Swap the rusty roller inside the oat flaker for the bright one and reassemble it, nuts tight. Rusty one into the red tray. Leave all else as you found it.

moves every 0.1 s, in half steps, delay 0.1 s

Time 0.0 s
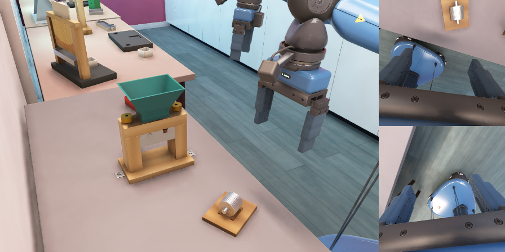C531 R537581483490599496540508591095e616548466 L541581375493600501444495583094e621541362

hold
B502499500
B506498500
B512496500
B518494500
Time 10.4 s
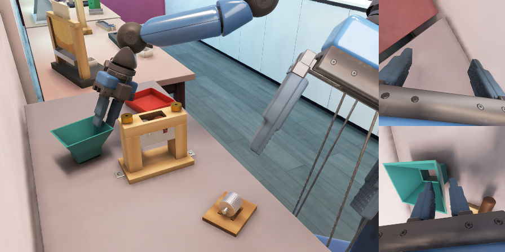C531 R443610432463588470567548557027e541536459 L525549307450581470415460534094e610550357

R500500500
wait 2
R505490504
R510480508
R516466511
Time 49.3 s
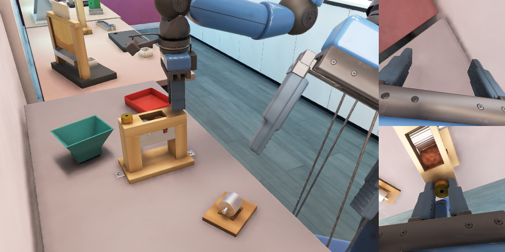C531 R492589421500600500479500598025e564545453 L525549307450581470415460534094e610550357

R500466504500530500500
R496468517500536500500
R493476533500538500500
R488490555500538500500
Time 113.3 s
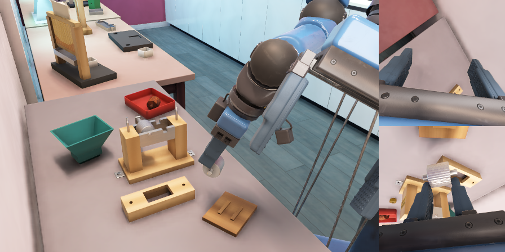C531 R506598386455589510471497404034e578547448 L525549307450581470415460535094e610550357

R461466546499466506500
R461466546499466506500
R460466545500464507500
R461468546501464509500
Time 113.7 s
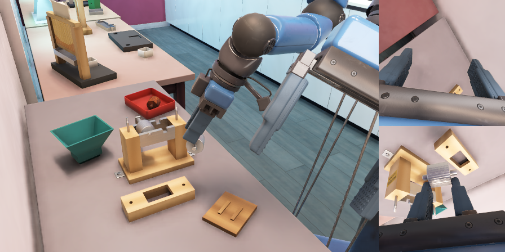C531 R497591397451587497498495400034e582549457 L525549306450581470415460534094e610550357

R459472547499466510500
R459474547500466512500
R460476549501466513500
R459480547502468515500
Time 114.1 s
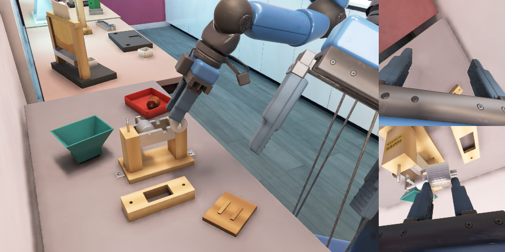C531 R488585407447583482525495403034e585550462 L525549307450581470415460534094e610550357

R465490541503472512500
R474500533502478511500
R484514520502488506500
R494524509
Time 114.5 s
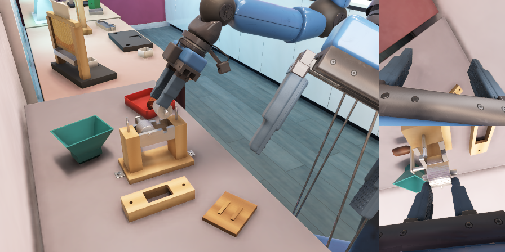C531 R481584416444578473543499410034e586550463 L525549307450581470415460534094e610550357

R499522503501498502500
R503514501
R502506499
hold
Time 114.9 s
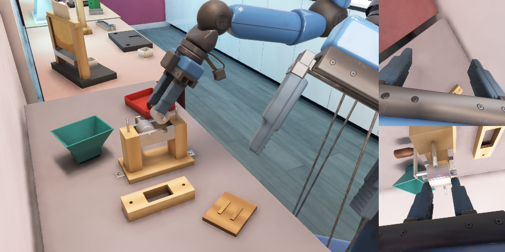C531 R480589416444578473544500410034e587550464 L525549306450581470415460534094e610550357

hold
hold
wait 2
R503496501
hold
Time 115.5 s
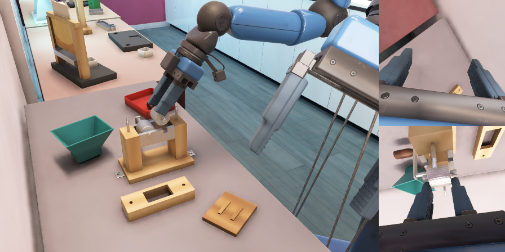C531 R480589416444578473544500410034e587550464 L525549307450581470415460534094e610550357

hold
hold
R500502500
R500506500497500499500
R501510502
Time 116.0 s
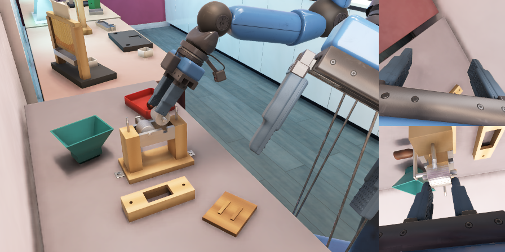C531 R480590416444578472544500410034e587550464 L525549307450581470415460534094e610550357

R501512502
R501508502
R502504499
hold
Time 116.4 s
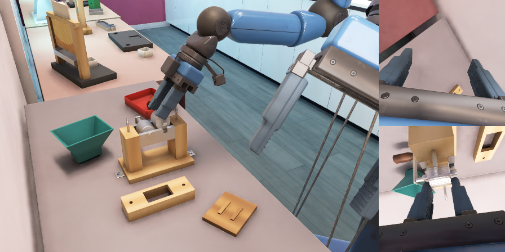C531 R480592416444578472544499410034e587550464 L525549307450581470415460534094e610550357

hold
R501498502
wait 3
R500500500
R500504500
R500508500
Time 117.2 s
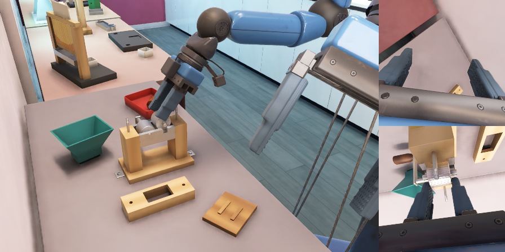C531 R480593416444578472544499410034e587550464 L525549307450581470415460534094e610550357

R503510501
R503510501
R503510501
R500506500
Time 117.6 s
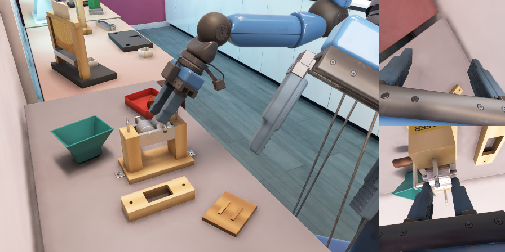C531 R481595416444578472544499410034e587550464 L525549307450581470415460534094e610550357

R500502500
R500500500
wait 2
R500500500500500500519
hold
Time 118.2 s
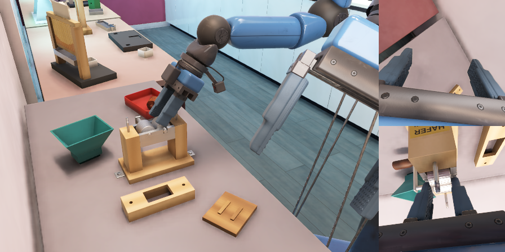C531 R480596416444578472544499410034e587550464 L525549307450581470415460534094e610550357

hold
hold
hold
hold
hold
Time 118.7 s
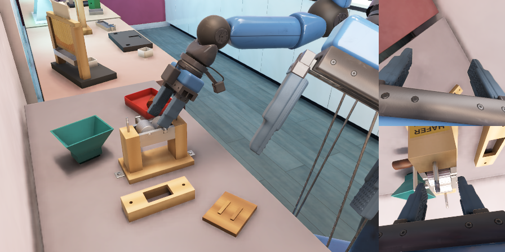C531 R480596416444578472544499410053e587550464 L525549307450581470415460534094e610550357

hold
R506488501
R509474504
R513460499
R519452488500500500522
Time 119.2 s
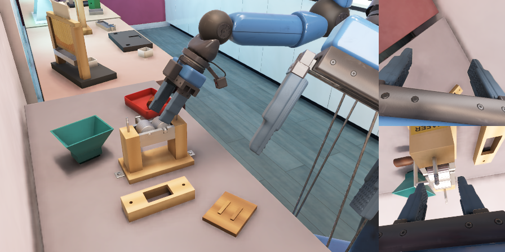C531 R482591416444578472544499410053e588550464 L525549307450581470415460534094e610550357

R518462458
R515484427
R511508413
R511526413
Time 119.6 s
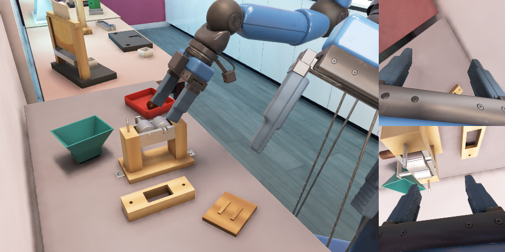C531 R486587403444578472544500410075e585550462 L525549307450581470415460534094e610550357

R509546421
R507566434
R507582448
R505590459
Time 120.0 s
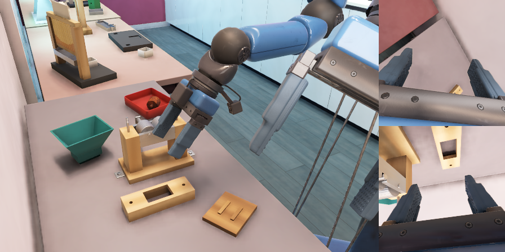C531 R487604386444578472544500410075e580549456 L525549307450581470415460534094e610550357

R499580472
R492560484
R493532493
hold
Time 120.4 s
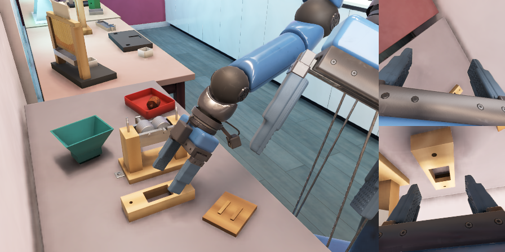C531 R486615383444578472544500410075e576548452 L525549306450581470415460534094e610550357

R501500502
hold
hold
hold
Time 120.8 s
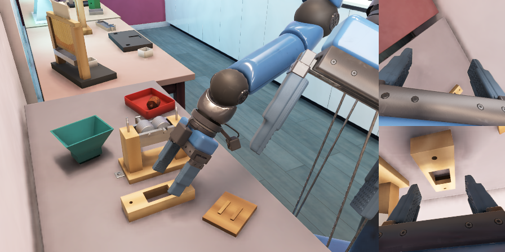C531 R486615383444578472544499410075e576548452 L525549307450581470415460534094e610550357

R490514495
R480528491
R478532488
R481528489503498501482
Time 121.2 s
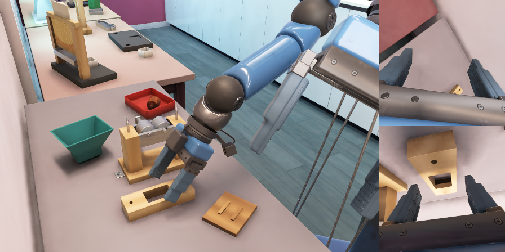C531 R483620381444578472544499410075e571546448 L525549307450581470415460534094e610550357

R486520493
R491512496500500500500
R496506498
hold
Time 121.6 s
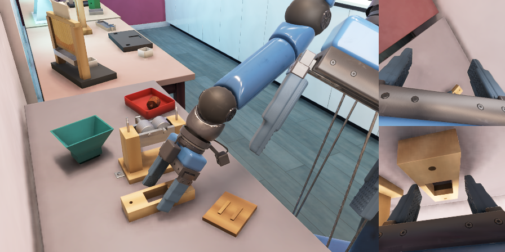C531 R480623380444578472545500411059e568545445 L525549306450581470415460534094e610550357

hold
R500498500500500500460
R500498500500500500460
R500498500500500500490
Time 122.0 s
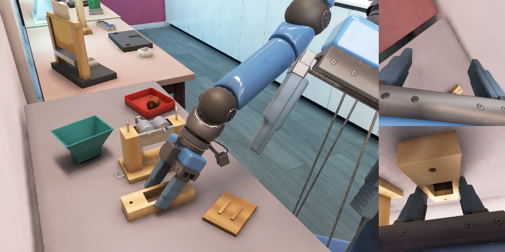C531 R480623380444578472545500411052e568545445 L525549307450581470415460534094e610550357

R500500500500500500490
R500500500500500500490
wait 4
R500486500
R500470500
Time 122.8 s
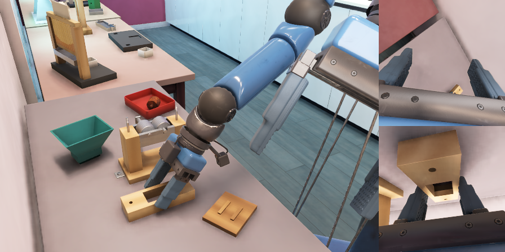C531 R480622380444578472545500411052e568545446 L525549306450581470415460534094e610550357

R500448507
R500432514
R496420527
R494418539
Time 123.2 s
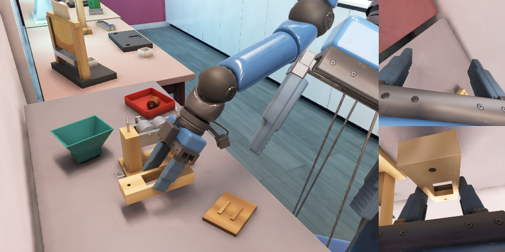C531 R480606384444578472545500411052e573547450 L525549306450581470415460534094e610550357

R493416549
R493416552
R492420555
R491428560500502500500
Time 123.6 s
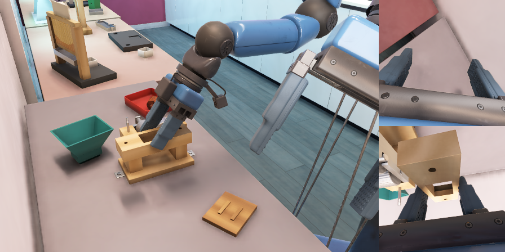C531 R479590395444578472545500411052e577549456 L525549307450581470415460534094e610550357

R489440571
R489454576
R490472566
R493490552
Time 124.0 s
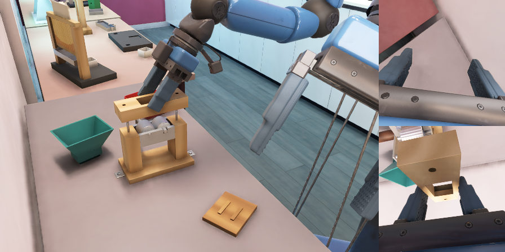C531 R477579410444578472544500410052e580549460 L525549307450581470415460534094e610550357

R496510531
R498524511
R498522501
R500514500
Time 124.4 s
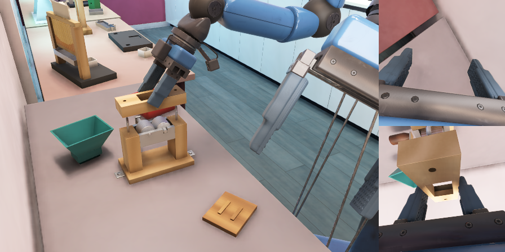C531 R476583414444578472544500410052e581549461 L525549307450581470415460534094e610550357

R501508502
hold
hold
hold
R502502499
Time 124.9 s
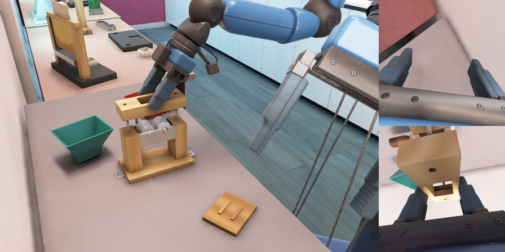C531 R476584414444578472544500410052e582549461 L525549307450581470415460534094e610550357

R502508499
R502512499
R500512500
R501512502501500502500
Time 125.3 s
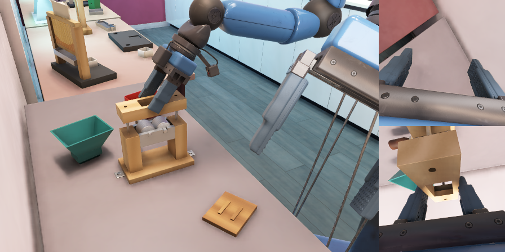C531 R476586414444578473544500410052e582549462 L525549306450581470415460534094e610550357

R501512502
R502512499
R500512500
R500512500
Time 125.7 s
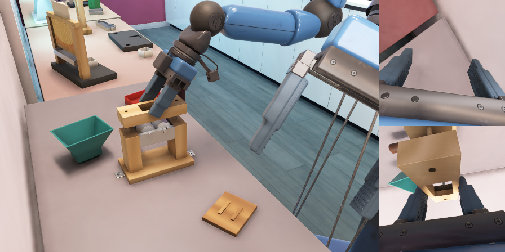C531 R476589414444578473544501410052e583550462 L525549307450581470415460534094e610550357

R500508500
hold
hold
hold
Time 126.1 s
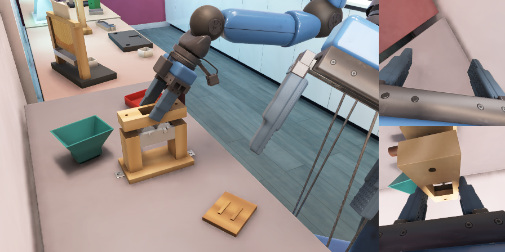C531 R476591414444578473544501410052e583550462 L525549307450581470415460534094e610550357

R500502500
R500508500
R501514502
R503518501
R502516499
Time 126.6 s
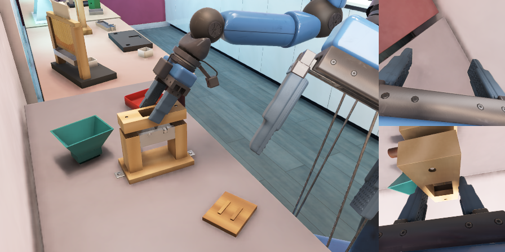C531 R476593414444578473544501410052e583550462 L525549307450581470415460534094e610550357

R500510500500500500523
hold
R500500500
R500500500
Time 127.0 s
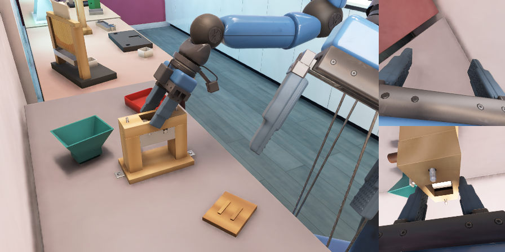C531 R476595414444578473544501410052e583550462 L525549307450581470415460534094e610550357

hold
hold
hold
hold
R504488502
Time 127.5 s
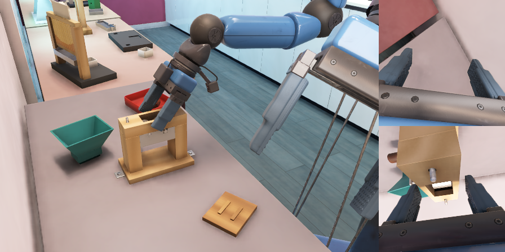C531 R476595414444578473544501410075e583550462 L525549307450581470415460534094e610550357

R508476505
R513462509502498499500
R513454513504494500468
R505462518509488499500
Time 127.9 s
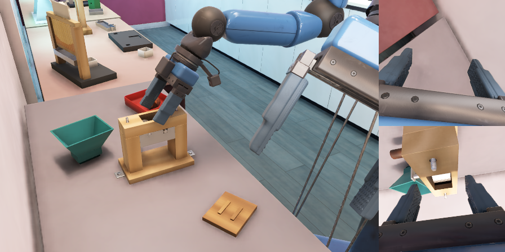C531 R478589415444578473545501411075e584550463 L525549307450581470415460534094e610550357

R495474525512482497500
R486484530517476496500
R483492532521472496500
R481496533524470497500
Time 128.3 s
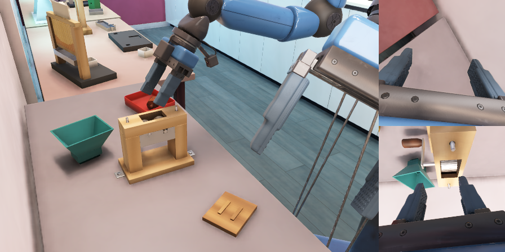C531 R477584421450582473559510420043e580549462 L525549307450581470415460534094e610550357

R481496533524470497500
R484496534521472496500
R484498534521472496500
R484502531521470496500
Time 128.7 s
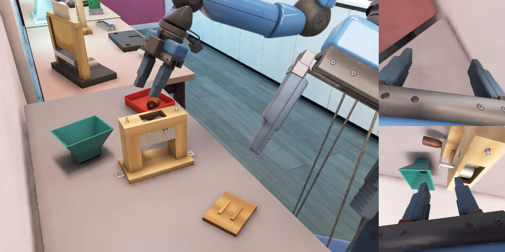C531 R473583429458588477575520437043e573548461 L525549307450581470415460534094e610550357

R484506531520470494500
R485512529518470495500
R486518526518470495500
R489522524517468494500
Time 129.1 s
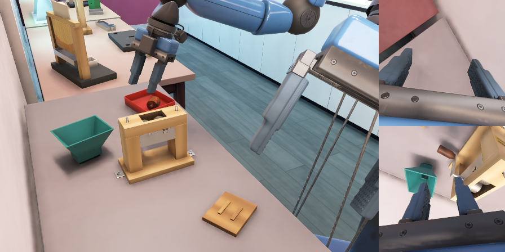C531 R470585435466592482588524460043e566546461 L525549307450581470415460534094e610550357

R491526523517468494500
R491530523516468492500
R491532523515468493500
R491532523515468493500
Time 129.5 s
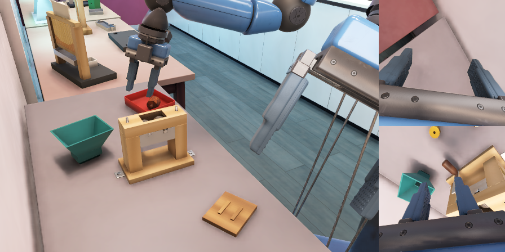C531 R467591440476596486596523487043e559544460 L525549307450581470415460534094e610550357

R490530521515466493500
R491530520512466492500
R492532521511468491500
R491532523511468491500
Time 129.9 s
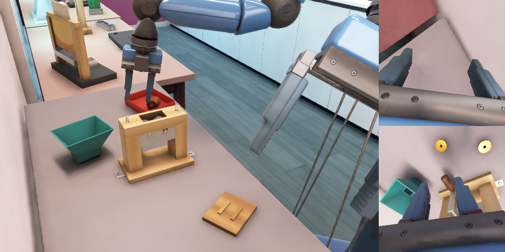C531 R465599445484598491598517514043e553542460 L525549307450581470415460534094e610550357

R491530523511466491500
R491530520511466491500
R491530520508466490500
R491532523508466490500
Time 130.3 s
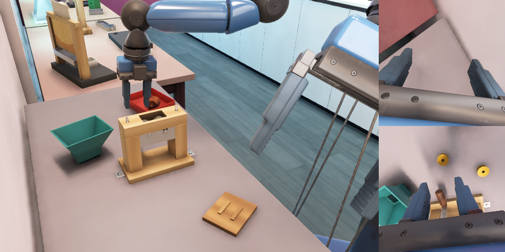C531 R463606450494600496592507540043e545538461 L525549307450581470415460534094e610550357

R491534520509470492500
R494538513506480494500
R497538507503490498500
R501522502
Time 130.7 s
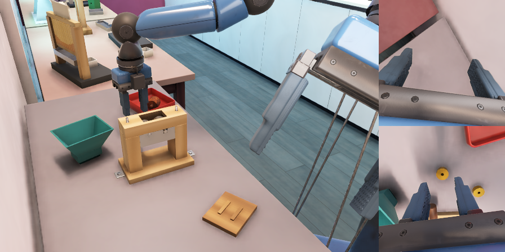C531 R461615453500600500582500557043e538533460 L525549307450581470415460534094e610550357

R503506501
hold
hold
R500518500
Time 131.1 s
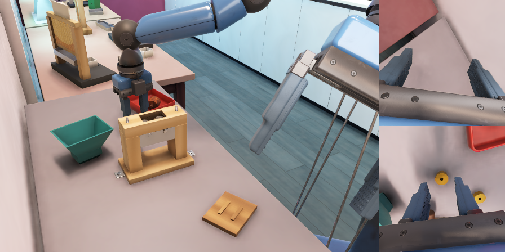C531 R462616454500600500582500557043e538533460 L525549307450581470415460534094e610550357

R500536500
R500540500
R498536501500500500487
R500526500
